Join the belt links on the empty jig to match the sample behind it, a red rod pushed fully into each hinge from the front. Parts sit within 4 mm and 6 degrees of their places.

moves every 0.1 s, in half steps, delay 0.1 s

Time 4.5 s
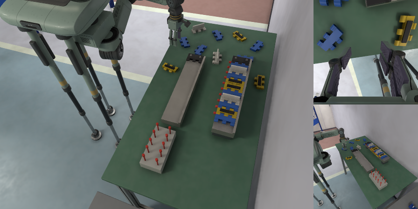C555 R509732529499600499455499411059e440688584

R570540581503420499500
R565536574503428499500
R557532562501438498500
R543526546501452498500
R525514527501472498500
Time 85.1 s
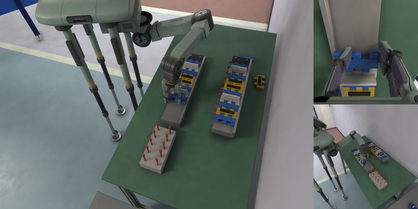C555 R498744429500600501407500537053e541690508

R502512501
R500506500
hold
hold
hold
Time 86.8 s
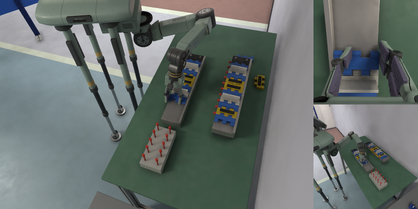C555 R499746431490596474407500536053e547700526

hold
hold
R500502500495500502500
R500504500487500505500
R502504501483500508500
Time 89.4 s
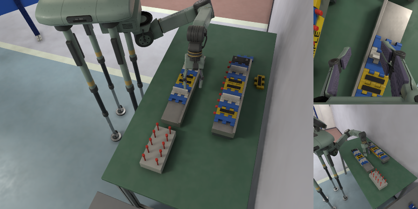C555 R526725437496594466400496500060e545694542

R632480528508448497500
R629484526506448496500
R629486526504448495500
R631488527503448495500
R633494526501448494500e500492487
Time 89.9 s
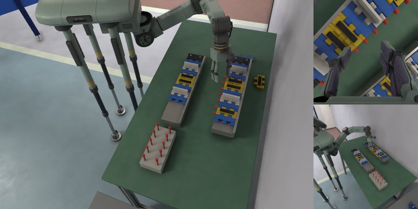C555 R558720443509596474409498459060e542687545

R627508526501450494500
R623524524499450493500
R615546522497454492500
R609568522497458492500
R595582518497464492500
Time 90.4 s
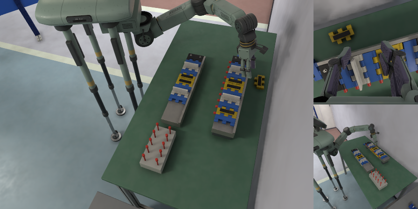C555 R596723451525595483442501419060e543687541

R585586515495466491500
R567578513495474491500
R553566509497480492500
R534544503498486495500
R518526499499492497500
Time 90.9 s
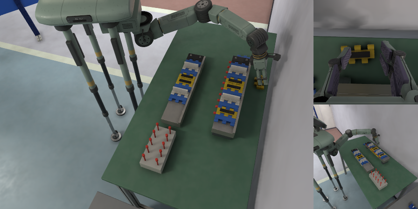C555 R615742455533593488465500406060e547697538

R506510501
R502504501
hold
hold
hold
hold
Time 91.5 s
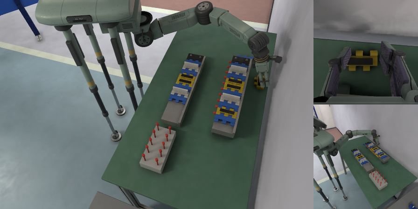C555 R619747455536593489470500405060e547698537

R499506497
R499514497
R499526497
R498532499
R498526499
R500518500
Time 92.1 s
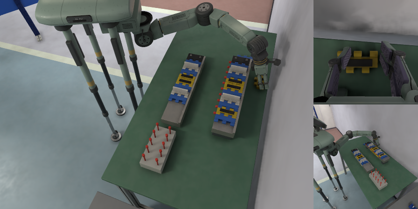C555 R619752455535593489470500405060e548701537

hold
hold
R500500500498500499484
hold
hold
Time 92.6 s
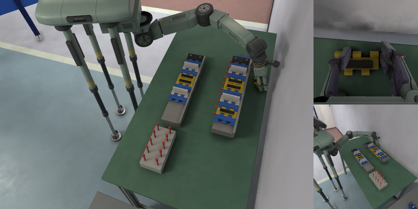C555 R619754455536593489470500405060e548702538

hold
hold
hold
hold
hold
R496490498
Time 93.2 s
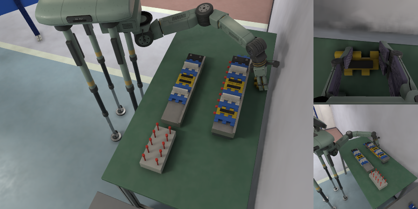C555 R619754455536593489470500405053e548702538

R492476498502502501500
R484452497502506501500
R475430493501510503500
R467412489503512503500
R459400488505514504500
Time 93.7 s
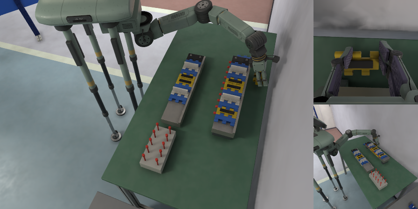C555 R614742454534593488465500406053e547697538

R444398483505520504500
R427402477505528504500e485460495
R405430472506536507500e496492500
R388458466506542507500e501504503
R376480463506548507500
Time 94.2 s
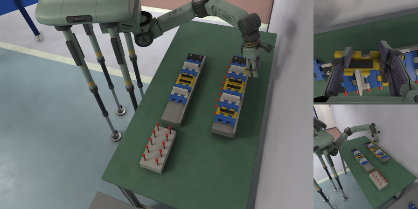C555 R594718448527595483442502418053e543687537

R370494462503550508500
R366508460501552507500
R366516460501552507500
R368520461499550506500
R366524460497550505500
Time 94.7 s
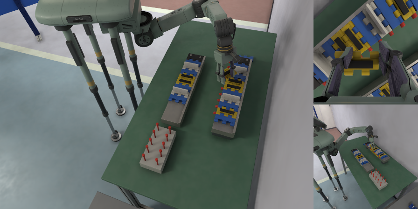C555 R559718437513596476411501453053e544688538

R370528462498550504500e512530475
R372532463497550503500
R373538461494550504500
R373542461492550503500
R376546463490548502500
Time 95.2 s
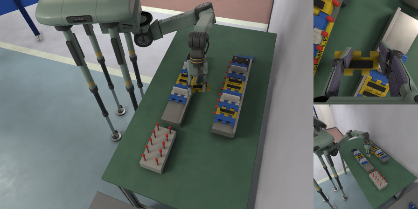C555 R524727427499595470400498498053e546695531

R382548465490544502500e504524458
R399544471491538500500e501516461
R416538477493532501500
R446524484495520502500
R469516490496512500500
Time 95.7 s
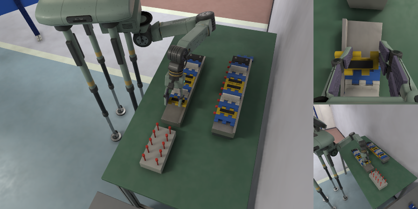C555 R497738420487593466406499533053e547700519

R486506496
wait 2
R500500500
hold
R501504503
R503508508
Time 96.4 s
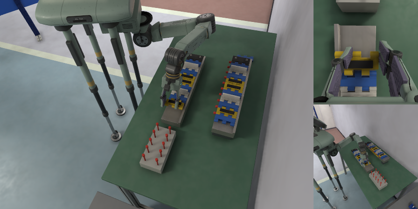C555 R494739419486593465407500536053e547702517

R504514511
R504518511
R503518508
R502518505
R501514503
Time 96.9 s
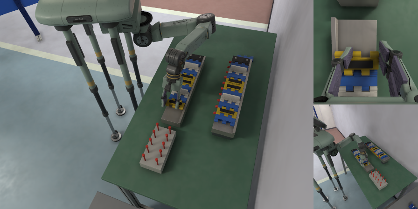C555 R495743421486593465407500536053e548704520

R502510501
hold
R500502500
hold
hold
R500502500500502500510
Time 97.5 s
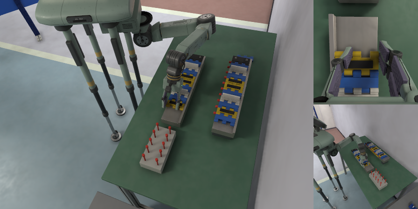C555 R495745422486593465407500536053e548705520

R500502500500502500507
R500500500500500500500
hold
hold
hold
R500488500
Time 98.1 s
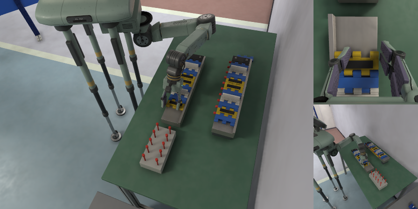C555 R495745422486593465407500537060e548705520

R502472501
R508452506502494501500
R519440516505484504500
R542444533508468510500
R569458552512450517500
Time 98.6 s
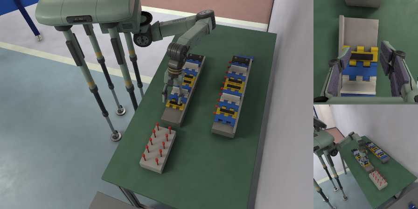C555 R498734424487593466404497529060e547700522

R590466568517434521500
R599468577519426522500
R603470578519422520500e485476579
R604472579520420518500e482476573
R604474579518420517500
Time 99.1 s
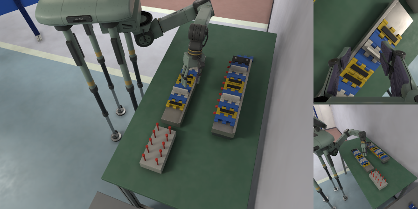C555 R521726441489595472407480470060e545694543

R608476581518418517500
R605478582519418516500
R606480580518416513500
R606484580517418510500
R609488583517416510500e478476528
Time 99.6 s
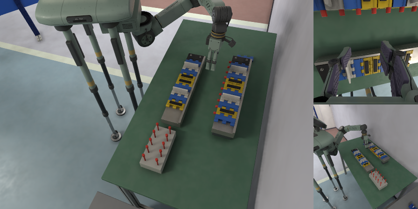C555 R550719463492598481458479412060e538686560

R604498579515418507500e494502517
R606510580515416507500e497504512
R608526581515416507500e496500509
R603536578514418502500e497498505
R598550574513422501500
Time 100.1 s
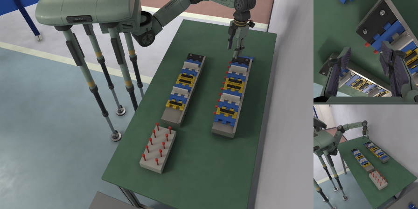C555 R582721487495599490544493410060e535684565

R597562571511424501500
R589576565510432498500
R576584555510440498500
R561578544508452497500
R549566536506462496500
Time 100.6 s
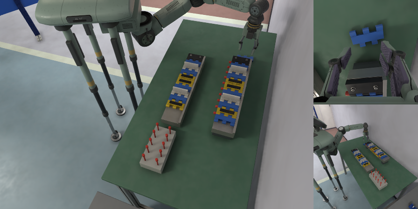C555 R606739505498600498589501455060e538688565

R535546525503474497500
R519526511502486496500
hold
hold
R501500498
